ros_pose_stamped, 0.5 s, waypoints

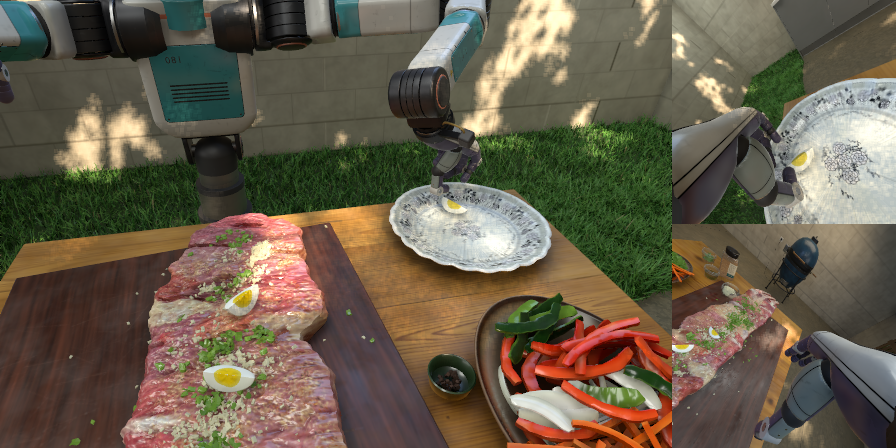R 588 -146 1111, 0 0 -100, 100 0 0, 93, tips 15 -10 122, 21 103 119, 4 105 123, -13 105 119, -28 101 98. L 400 441 853, 0 0 -100, 48 -88 0, 20, tips 16 -21 105, 17 -76 105, 6 -36 87, -9 -31 79, -18 -32 70. Camera 1030 99 1250, -81 16 -57, 20 98 0
right_pose: {position: {x: 0.5883, y: -0.1457, z: 1.1112}, orientation: {x: -0.707, y: -0.707, z: 0.001, w: 0.001}}
right_gripper: {position: 0.0931}
right_thumb: {thumb_x: 0.0148, thumb_y: -0.0097, thumb_z: 0.1220}
right_index: {index_x: 0.0213, index_y: 0.1034, index_z: 0.1191}
right_middle: {middle_x: 0.0039, middle_y: 0.1051, middle_z: 0.1229}
right_ring: {ring_x: -0.0126, ring_y: 0.1054, ring_z: 0.1195}
right_little: {little_x: -0.0284, little_y: 0.1015, little_z: 0.0984}
left_pose: {position: {x: 0.3998, y: 0.4408, z: 0.8530}, orientation: {x: 0.969, y: 0.245, z: -0.001, w: 0.001}}
left_gripper: {position: 0.0201}
left_thumb: {thumb_x: 0.0164, thumb_y: -0.0208, thumb_z: 0.1050}
left_index: {index_x: 0.0166, index_y: -0.0757, index_z: 0.1050}
left_middle: {middle_x: 0.0062, middle_y: -0.0360, middle_z: 0.0865}
left_ring: {ring_x: -0.0087, ring_y: -0.0313, ring_z: 0.0787}
left_little: {little_x: -0.0181, little_y: -0.0323, little_z: 0.0702}

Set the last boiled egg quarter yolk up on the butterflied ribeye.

right_pose: {position: {x: 0.5859, y: -0.1452, z: 1.1112}, orientation: {x: -0.707, y: -0.707, z: 0.001, w: 0.000}}
left_pose: {position: {x: 0.3979, y: 0.4432, z: 0.8530}, orientation: {x: 0.972, y: 0.237, z: 0.000, w: -0.001}}
left_gripper: {position: 0.0209}
left_thumb: {thumb_x: 0.0164, thumb_y: -0.0198, thumb_z: 0.1050}
left_index: {index_x: 0.0171, index_y: -0.0759, index_z: 0.1052}
left_middle: {middle_x: 0.0064, middle_y: -0.0364, middle_z: 0.0865}
left_ring: {ring_x: -0.0087, ring_y: -0.0310, ring_z: 0.0782}
left_little: {little_x: -0.0176, little_y: -0.0328, little_z: 0.0704}
